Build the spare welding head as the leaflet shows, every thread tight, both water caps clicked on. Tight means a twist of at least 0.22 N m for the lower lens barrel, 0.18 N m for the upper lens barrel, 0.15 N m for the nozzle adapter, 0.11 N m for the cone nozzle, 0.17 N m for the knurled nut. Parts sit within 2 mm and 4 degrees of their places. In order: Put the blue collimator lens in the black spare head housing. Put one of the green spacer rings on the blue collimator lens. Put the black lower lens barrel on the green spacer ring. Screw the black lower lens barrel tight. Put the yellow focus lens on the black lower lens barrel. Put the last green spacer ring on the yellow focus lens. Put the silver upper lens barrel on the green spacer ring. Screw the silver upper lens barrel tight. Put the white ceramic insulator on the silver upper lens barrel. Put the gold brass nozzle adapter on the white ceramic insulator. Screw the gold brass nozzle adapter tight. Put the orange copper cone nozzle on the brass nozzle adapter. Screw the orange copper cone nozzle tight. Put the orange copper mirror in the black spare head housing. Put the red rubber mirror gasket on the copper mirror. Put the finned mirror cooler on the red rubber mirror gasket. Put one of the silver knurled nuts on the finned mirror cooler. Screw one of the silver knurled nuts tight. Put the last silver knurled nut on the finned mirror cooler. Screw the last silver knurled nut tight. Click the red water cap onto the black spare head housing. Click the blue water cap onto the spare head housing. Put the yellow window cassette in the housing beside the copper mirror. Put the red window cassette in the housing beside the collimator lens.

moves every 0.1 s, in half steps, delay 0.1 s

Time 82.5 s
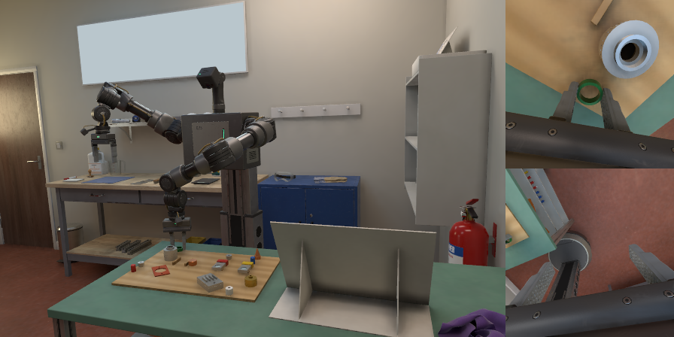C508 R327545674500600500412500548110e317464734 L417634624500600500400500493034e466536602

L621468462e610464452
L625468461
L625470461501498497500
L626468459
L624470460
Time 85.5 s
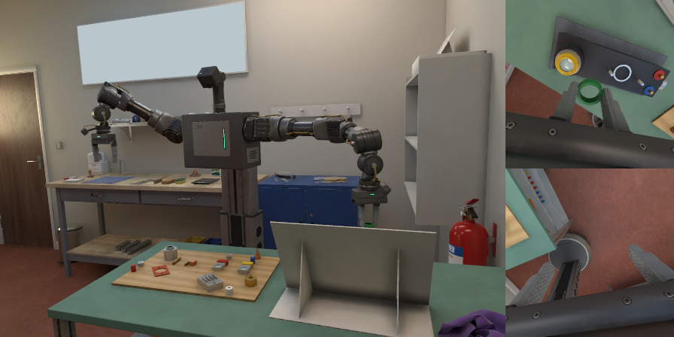C508 R327545674500600500412500548110e317464734 L597599566498600500401498488034e582516622

L534520483
L513516491
L504506495499500498500
hold
hold
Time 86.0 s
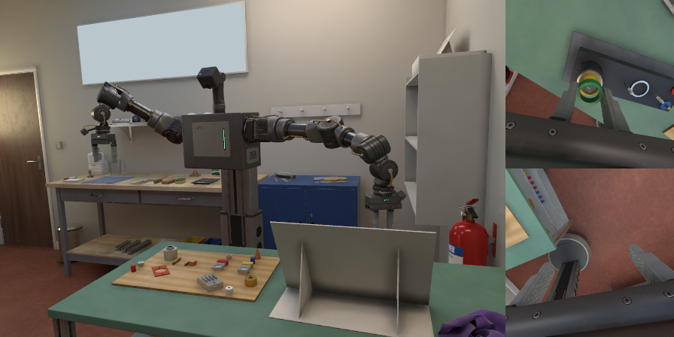C508 R327545674500600500412500548110e317464734 L606603563500600500401500488034e575518614

hold
L498506501
L498512501
L499516503
L500516500
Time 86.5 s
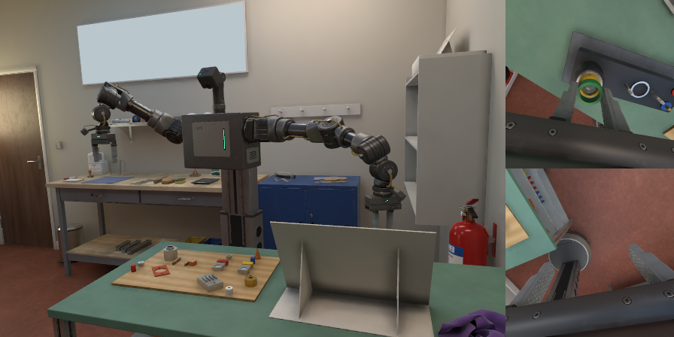C508 R327545674500600500412500548110e317464734 L606604563500600500401500488034e575518614

L500512500
hold
hold
hold
L500502500500500500512
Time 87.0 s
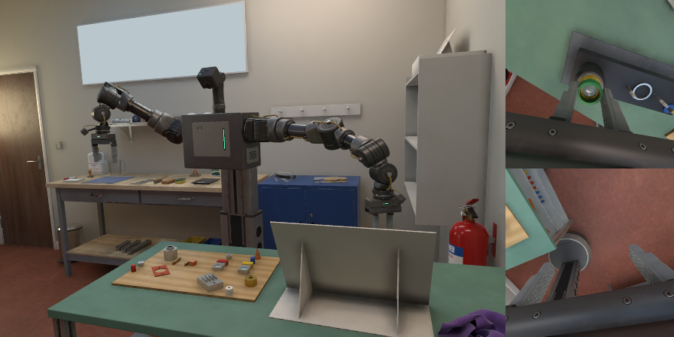C508 R327545674500600500412500548110e317464734 L606606563500600500401500488034e575520614

hold
hold
hold
L500496500
L498480501
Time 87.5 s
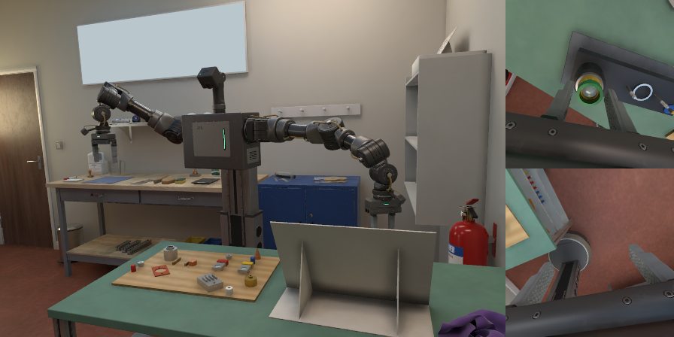C508 R327545674500600500412500548110e317464734 L606606563500600500401500488046e575520614

L491464501
L462452503
L428450506
L397458510
L378472510
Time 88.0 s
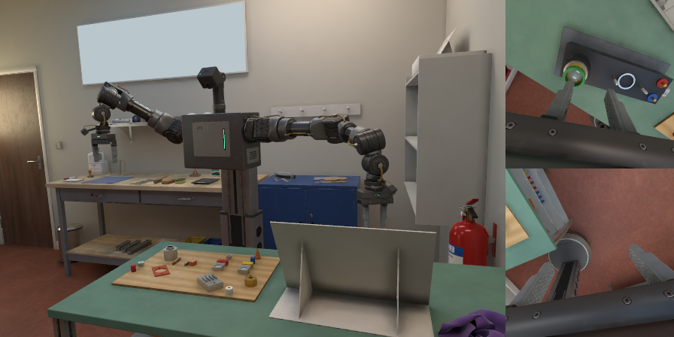C508 R327545674500600500412500548110e317464734 L597597563500600499401500488046e580515619

L365488512
L361496510501500502503
L361504510
L362508511501500502506
L363512513e465488465
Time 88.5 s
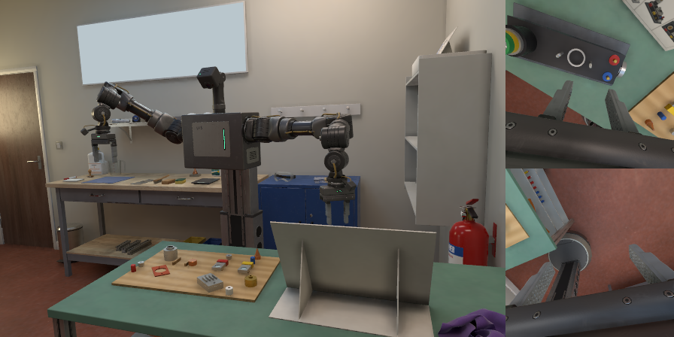C508 R327545674500600500412500548110e317464734 L564595566501600499401501488052e583514623

L361514514501500502503e457484456
L362512516
L362514519504500502503
L361514521
L361514524
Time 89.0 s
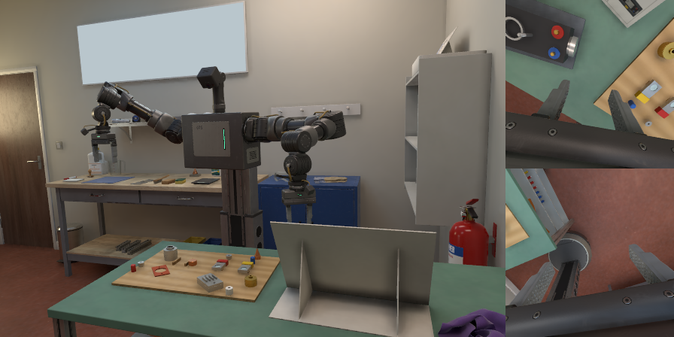C508 R327545674500600500412500548110e317464734 L532598569501600500401500488058e573511613

L364514526e419484445
L367514530500500500505e410482446
L369512530e405484450
L365512535501500502503
L368512536501500502500
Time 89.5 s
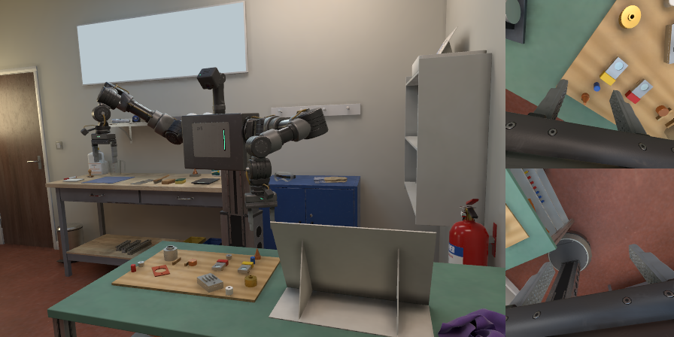C508 R327545674500600500412500548110e317465734 L499601576501600500401501488066e552509599

L369512537
L370512539
L373512542
L372510545e381508482
L374512549e376506490
